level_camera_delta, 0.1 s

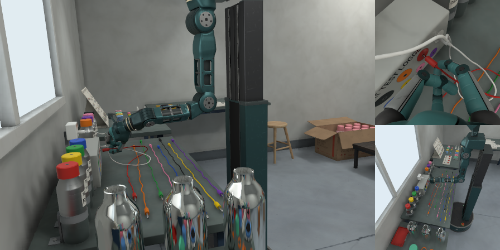R -361 353 1297, -57 73 38, 80 37 47, 16, tips 0 29 106, 8 5 152, -8 5 152. Base. Camera 447, -1 20 98, 100 5 0

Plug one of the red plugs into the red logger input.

R498499499500500500506t500500501i479488485m520488486
